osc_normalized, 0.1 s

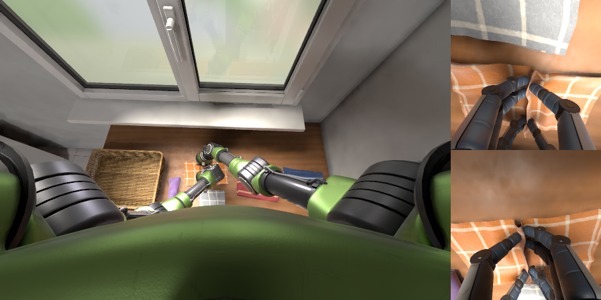R 386 122 18, -5 -1 -100, 4 -100 1, 2, tips 0 -16 146, 12 4 147, -12 2 147. L 291 115 18, 7 -2 -100, -4 100 -2, 1, tips 0 14 146, 12 -4 147, -12 -3 147. Base. Head 0 69. Camera 87 0 1054, 36 0 -93, 0 -100 0

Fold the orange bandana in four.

[0.000, 0.000, 0.000, 0.000, 0.000, 0.000, 1.00, 0.000, 0.040, -0.016, 0.000, -0.008, -0.015, 0.000, -0.023, -0.013, 0.000, 0.000, 0.000, 0.000, 0.000, 0.000, 0.99, 0.000, -0.046, -0.022, 0.000, 0.035, -0.018, 0.000, 0.037, -0.019, 0.000, 0.000, 0.000, 0.000, 0.000]
